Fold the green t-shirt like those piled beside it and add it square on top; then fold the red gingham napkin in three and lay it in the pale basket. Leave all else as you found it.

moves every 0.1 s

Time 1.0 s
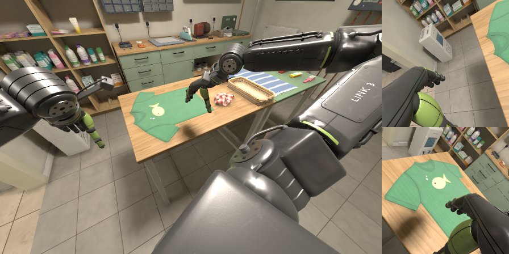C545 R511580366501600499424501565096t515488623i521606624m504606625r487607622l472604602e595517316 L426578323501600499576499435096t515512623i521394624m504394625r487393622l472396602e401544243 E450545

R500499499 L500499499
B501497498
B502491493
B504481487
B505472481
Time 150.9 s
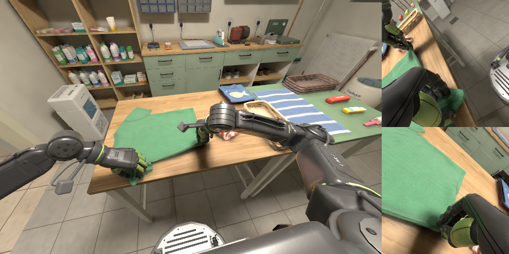C545 R516606339501600494480506598000t515550620i525554626m503555626r488548622l472549609e594578317 L451616307501600500402501480030t515476624i521432624m504430625r488429622l472426610e375573251 E488545

Lt500500501i500497501m500498501r500504500l500505500
Lt500500501m500500501r500501500l500501500
Lt500496499i500499500r500504500l500505500
Lt501491498i500503500m500502500r500504500
Lt501488497i500504499m500503499
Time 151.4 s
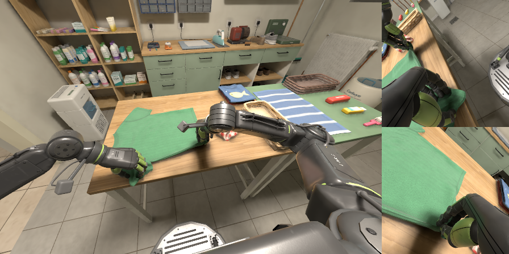C545 R516606339501600494480506598000t515550620i525554626m503555626r488548622l472549609e594578317 L451615307501600501402501480027t515473624i521431625m504430625r488433622l472431610e375573251 E488545

Lt501485496i500507499m500504499
Lt501482494i500510497m500506498l500501500
Lt502481492i500511497m500506498r500501500l500502500
Lt502484493i500510497m500506498r500503500l500503500
Lt501488495m500505499l500503500
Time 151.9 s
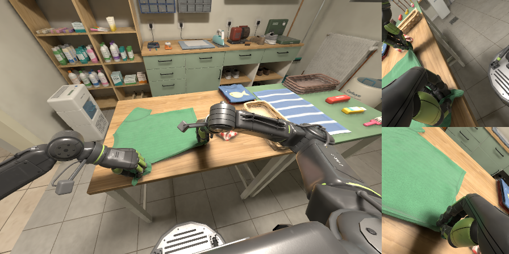C545 R516606339501600494480506598000t515550620i525554626m503555626r488548622l472549609e594578316 L451616307501600500402501480003t517455619i521439623m504436623r488435622l472433610e375573251 E488545

Lt502487494i499511497m500505499
Lt502485493i499512497m500506499r500502500l501503500
Lt502484492i499513496r500503500
Lt502482491i499514495m500507498l500503500
Lt502481491i499515495r500503500
Lm501507498l500502500
Lt503480490
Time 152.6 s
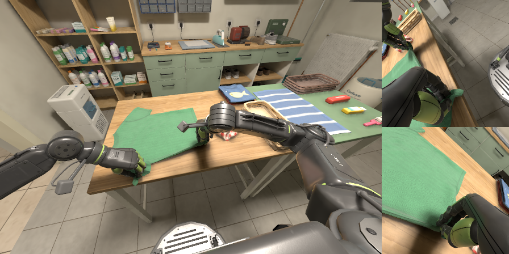C545 R516606339501600494480506598000t515550620i525554626m503555626r488548622l472549609e594578317 L451616307501600500402501480001t516455620i520439624m504439624r488441622l472440610e375573251 E488545

Li500516494m501508497r500502500l500502500
Lt503479489i500517494m500508497
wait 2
Lt503478489i500518494m500508497r500501499l500501500
hold
Li500518493r500501500
Lt503476488i499518493m501509497r500502500l500501500
Li499519493
Ll500501500
Lt503475487m500510496r500502500l500502500
Li499520492
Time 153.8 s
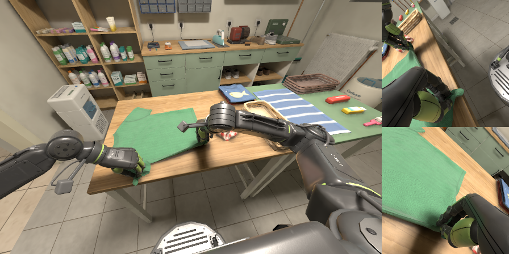C545 R516606339501600494480506598000t515550620i525554626m503555626r488548622l472549609e594578317 L451615307501600501402501480000t517455622i521440626m504441625r488446622l472444610e375573251 E488545

L500501499
L499499499
L499495499
L499489500r500501500
R500498499 L499485501t503475486l501501500
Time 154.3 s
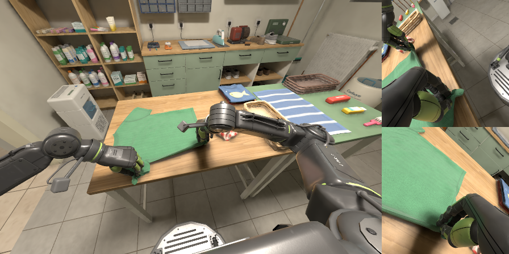C545 R516606339501600494480506598000t515550620i525554626m503555626r488548622l472549609e594578316 L451612307500600500402500480000t516455622i520439626m503442625r488446622l472445610e375572251 E488545

L499484501i500521491
R500498500 L499484501
R500497500499500499500 L498483502
R499496501 L498484503
R499495502499500500500 L498484505m501510495
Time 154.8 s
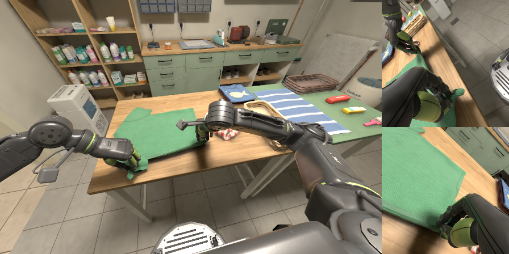C545 R515605340502600493480508598000t515550620i525554626m503555626r488548622l472549609e593577317 L450604309500600500402500480000t517455622i522439626m503441625r488447622l473446610e375569253 E488545

R499495503 L497484506
R499494503499500500500 L496484507
R499494504 L496486508
R499494505499500500500 L496486509
R499494505499500500500 L496487509
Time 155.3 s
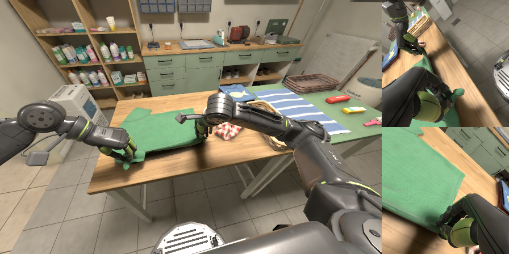C545 R514602343502600490480510597000t515550620i525554626m503555626r488548622l472549609e591576318 L447596314500600500402500480000t517455622i522439626m503441625r488447622l473446610e376567256 E488545

R500494505499500500500 L496488509
R499495505499500500500 L497488510
R499496506499500500500 L497488511
R498496506498500499500 L496489512
R498496506 L496489512
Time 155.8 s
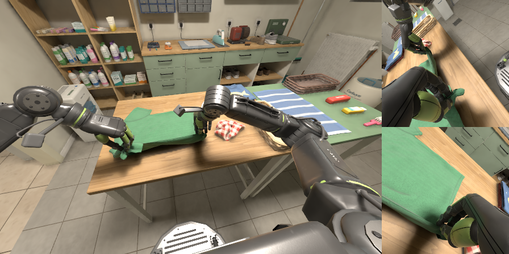C545 R513600346503599487480513597000t515550620i525554626m503555626r488548622l472549609e589575320 L445590320500600500402500480000t517455622i522439626m503441625r488447622l473446610e377566261 E488545

R498495507499500500500 L496489513e503493509
R498496508499500500500 L496490514
R498496507498500500500 L496491514
R498497507498500500500 L496493514
R499498508 L496495514
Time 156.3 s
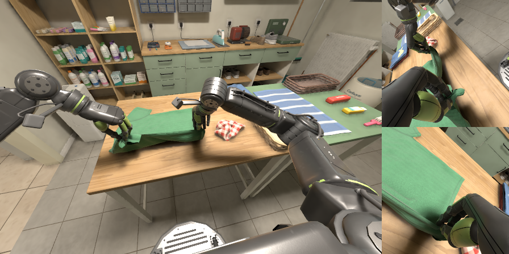C545 R512598350503599484480516597000t515550620i525554626m503555626r488548622l472549609e587573321 L443586328500600500402500480000t517455622i522439626m503441625r488447622l473446610e380563266 E488545

R499498508499500499500 L497497513
R499499507498500499500 L497499513
R499500507498500500500 L497501514
R499501508498500500500 L497503515
R499502508 L497504515
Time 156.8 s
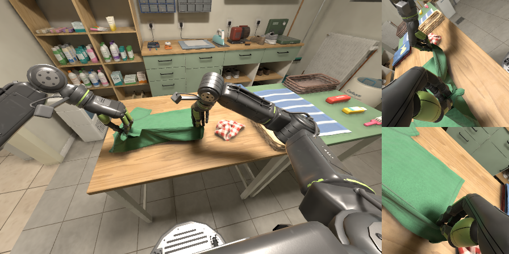C545 R511598355504598480480520596000t515550620i525554626m503555626r488548622l472549609e584573322 L441587336500600500402500480000t517455622i522439626m503441625r488447622l473446610e383563272 E488545

R499503508499500500500 L497506515
R499503507498500499500 L497507514
R499504507 L497507513
R498504507499500500500 L497508513
R499504506498500500500 L497509512
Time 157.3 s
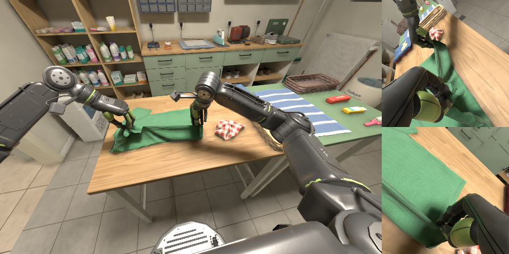C545 R510601359505597477480523595000t515550620i525554626m503555626r488548622l472549609e582573323 L439592345500600500402500480000t517455622i522439626m503441625r488447622l473446610e387565276 E488545

R499504505 L498509510
R500504505 L498509509
R500505505499500500500 L499509509
R499506505 L499510509
R499506504499500499500 L498512508
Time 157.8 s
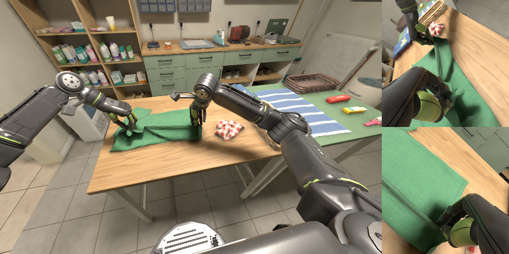C545 R509604362505597475480525595000t515550620i525554626m503555626r488548622l472549609e580574323 L438597350500600500402500480000t517455622i522439626m503441625r488447622l473446610e390567279 E488545

R500506504 L499513507
R500506504 L499514506
R500507504499500500500 L499514505
R500507503 L499513505e503501503
R500506502 L499511504e503501503
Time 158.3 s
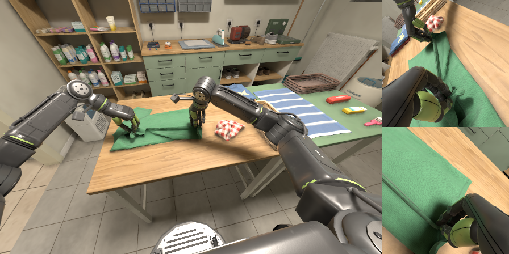C545 R509609365506596473480527594000t515550620i525554626m503555626r488548622l472549609e579575323 L437606354500600500402500480000t517455622i522439626m503441625r488447622l473446610e392569281 E488545

R500504501 L500508502
R500502500 L500505500
hold
L500499499
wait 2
R501498498 L501496498
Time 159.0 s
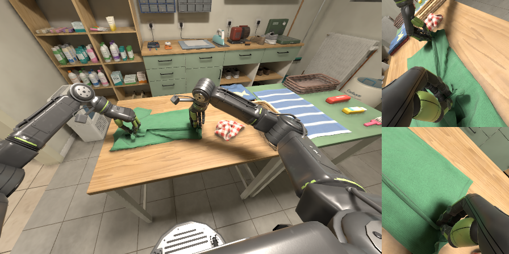C545 R509610365506596473480527594000t515550620i525554626m503555626r488548622l472549609e578576323 L437608354500600500402500480000t517455622i522439626m503441625r488447622l473446610e392570281 E488545

R501496498 L501494496
R502494497 L501491493
R502492496501500500500 L502489491
R502491495502500501500 L503487490
R502492495 L503487489
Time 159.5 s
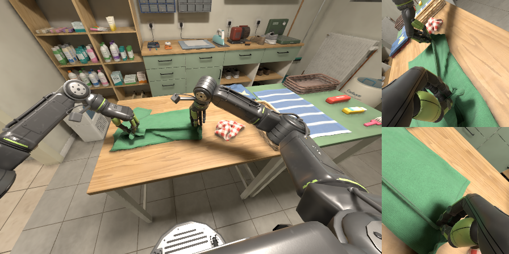C545 R510607363505597475480525595000t515550620i525554626m503555626r488548622l472549609e580575323 L438603350500600501402500480000t517455622i522439626m503441625r488447622l473446610e390569279 E488545

R502493494501501500500 L503489488
R502493494 L503491488
R502493493501500500500 L503493487
R502494493 L503494486
R503494492501500500500 L503494486
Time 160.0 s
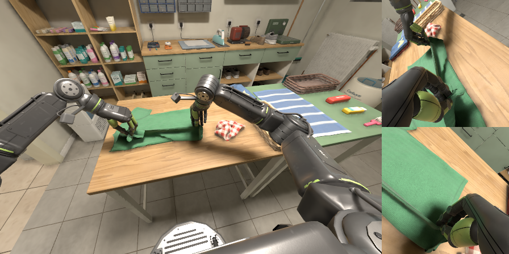C545 R510604360505597477480524595000t515550620i525554626m503555626r488548622l472549609e581575323 L439599344500600501402500480000t517455622i522439626m503441625r488447622l473446610e387568275 E488545

R503494492501500500500 L504495486
R503494491501500500500 L504496485
R503495491501500500500e506496499 L503496484
R503495491 L504496484
R502495491501500501500 L504497484
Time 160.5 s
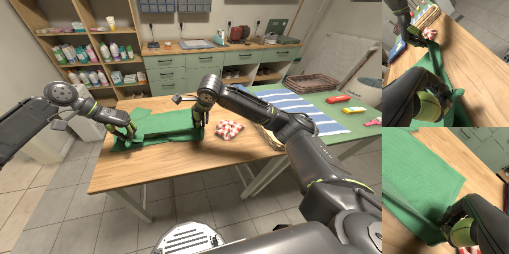C545 R512601356505598479480522596000t515550620i525554626m503555626r488548622l472549609e584573322 L441597335500600500402500480000t517455622i522439626m503441625r488447622l473446610e383568270 E488545

R502497491 L504498484e493497490
R503498491 L504498484
R503499490501499500500 L504499483
R503499490 L504501483
R503500489502500500500 L504504482
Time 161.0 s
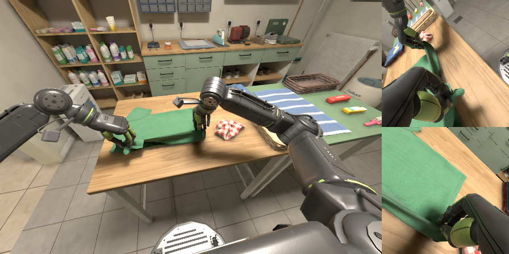C545 R513600351504598481480520596000t515550620i525554626m503555626r488548622l472549609e586574321 L443597327500600501402500480000t517455622i522439626m503441625r488447622l473446610e379567264 E488545

R503501489 L504505482
R503501490501500500500 L504505483
R502501492501500500500 L503505486
L502503491
R501500500 L501501498
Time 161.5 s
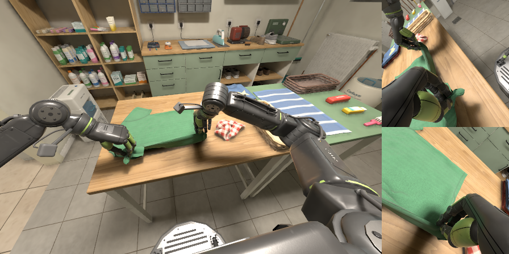C545 R514601347504598483480518596000t515550620i525554626m503555626r488548622l472549609e588575320 L444600320500600500402500480000t517455622i522439626m503441625r488447622l473446610e377568259 E488545

R500499507499500500500 L499498506
R498499513498500500500 L498497512
R497499516498500500500 L497496515
R497499517497500500500 L497497517
R498500515497500499500 L497498515
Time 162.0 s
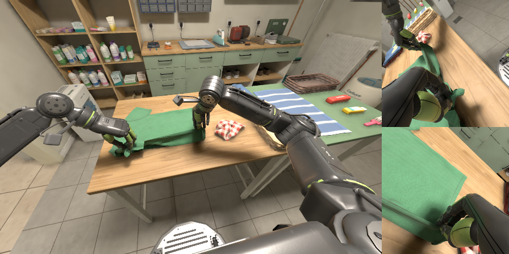C545 R512601355504597478480523595000t515550620i525554626m503555626r488548622l472549609e585574322 L442599328500600500402500480000t517455622i522439626m503441625r488447622l473446610e379569263 E488545

R498501512 L497500513
R498503510499500500500 L498502512
R498505510499500500500 L498505512
R499508509499500500500 L498508511
R499510508498500499500 L498510511
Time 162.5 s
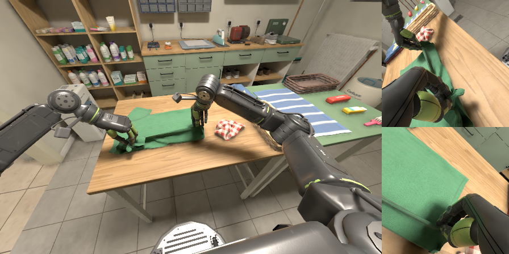C545 R511605361505597475480526595000t515550620i525554626m503555626r488548622l472549609e582574323 L441603335500600500402500480000t517455622i522439626m503441625r488447622l473446610e382570268 E488545

R499510507 L498510510
R499509505 L498509508
R500508503500500500500 L499507505
R500506502 L500505503
L500503501
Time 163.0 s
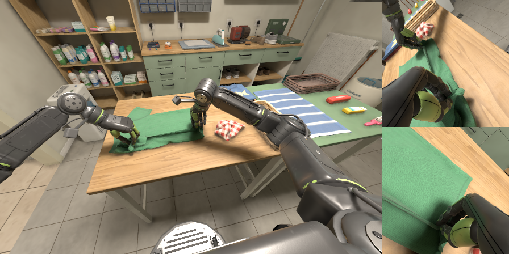C545 R510610363506596473480527594000t515550620i525554626m503555626r488548622l472549609e580576323 L440607338500600500402500480000t517455622i522439626m503441625r488447622l473446610e384572270 E488545

L500500500e500497501
hold
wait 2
Lt502475487i498520492
Lt501485493i498515495m501506497r500498500l499497500
Lt499501500i499505498m501501499r500493500l500495500
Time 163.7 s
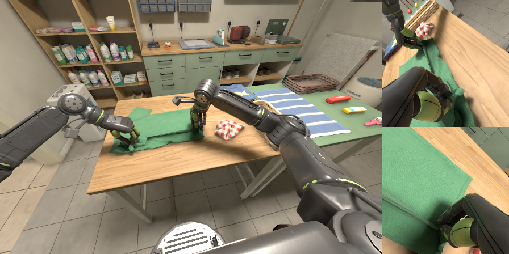C545 R510610363506596473480527594000t515550620i525554626m503555626r488548622l472549609e580576323 L440608338500600500402500480000t517455622i521439626m503441625r488447622l473445610e384572270 E488545

Lt498512503i500499500m501497500r500492500l500495499
Lt498514503r500493500l500494500
Lt498513502i500497500m500497500l500494500
Lt500505500m500499500l500496500
Lt500500499
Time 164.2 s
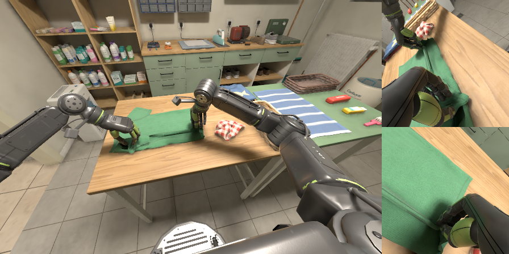C545 R510610363506596473480527594000t515550620i525554626m503555626r488548622l472549609e580576323 L440608338500600500402500480017t515470625i521438625m504438625r488438622l473436609e384572270 E488545

Lt500502500i500497500m500497500r500496500l500496500
Li500497500
L501498499
hold
Lt500504500i500496500m500496500r500497500l500496500
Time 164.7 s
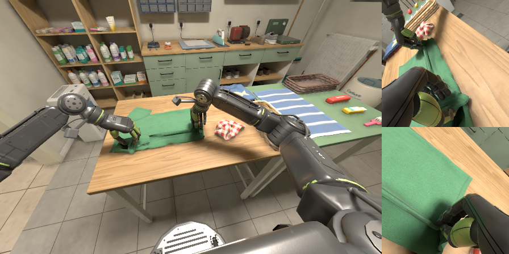C545 R510610363506596473480527594000t515550620i525554626m503555626r488548622l472549609e580576323 L440607338500600500402500480022t515472625i521435625m504435625r488434622l473432609e384571270 E488545

Lr500497500
hold
hold
Lt501504500i500496500m500496500r500496500l500496500
L500498500
hold
